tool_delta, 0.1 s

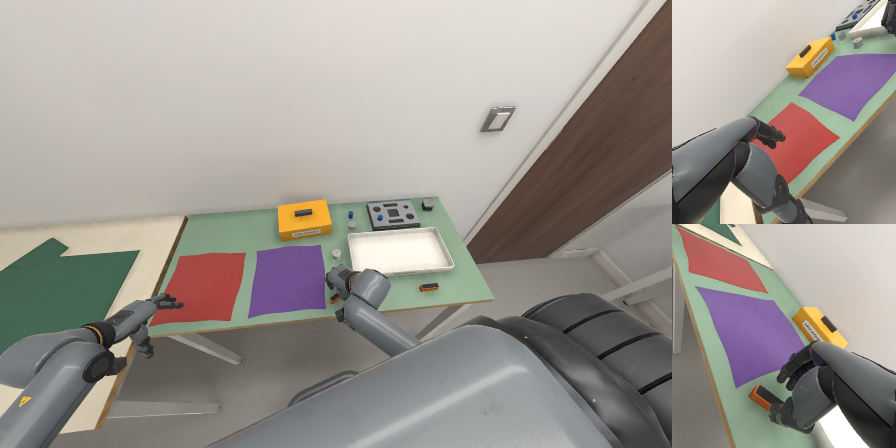R 7 684 285, 1 100 0, -60 0 80, 29, tips 17 24 123, 26 70 125, 6 70 124, -13 41 67. L -443 610 157, 0 100 -1, -8 -1 -100, 96, tips 17 13 122, 29 -106 123, 6 -107 125, -13 -41 67. Base. Camera 739, 0 78 63, 100 0 0

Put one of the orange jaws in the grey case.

R502499504500500500501t500500500i500500499m500500500r500500500 L500500500t500500500m500500500r500500500
